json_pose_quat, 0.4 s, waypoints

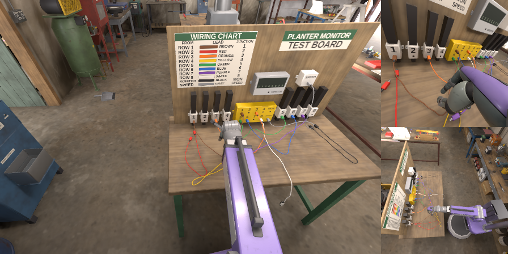R 659 -142 1000, 20 25 -95, 66 -75 -6, 0, tips 15 37 122, 16 59 122, 6 36 87, -9 32 78, -18 32 71. Base. Camera 38 155 1692, 73 -14 -67, -19 -98 0
{"arm": {"position": [0.659, -0.142, 1.000], "rotation": [0.084, -0.923, -0.347, -0.141], "gripper": 0.000, "thumb": [0.015, 0.037, 0.122], "index": [0.016, 0.059, 0.122], "middle": [0.006, 0.036, 0.087], "ring": [-0.009, 0.032, 0.078], "little": [-0.018, 0.032, 0.071]}, "base": [0.000, 0.000, 0.000]}

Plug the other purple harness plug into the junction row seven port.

{"arm": {"position": [0.641, -0.204, 0.985], "rotation": [0.165, -0.774, -0.581, -0.192], "thumb": [0.016, 0.036, 0.122], "index": [0.016, 0.059, 0.121]}, "base": [0.000, 0.001, 0.000]}
